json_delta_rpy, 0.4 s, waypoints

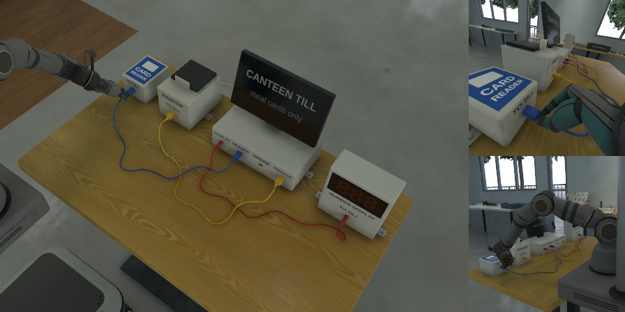R 621 55 797, 57 0 -82, 0 -100 0, 0, tips 11 32 104, 14 46 106, 5 38 53. Base. Camera -93 -829 1913, 51 32 -80, 57 -82 4

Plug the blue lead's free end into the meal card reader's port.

{"arm": {"position": {"x": -1.6, "y": -0.5, "z": -1.5}, "thumb": {"thumb_x": 2.3, "thumb_y": -5.1, "thumb_z": -0.9}, "index": {"index_x": 0.0, "index_y": 4.9, "index_z": -1.0}, "middle": {"middle_x": 0.0, "middle_y": 0.0, "middle_z": 4.0}}, "base": {"forward": -0.3, "left": 0.0, "turn_left": 0.0}}
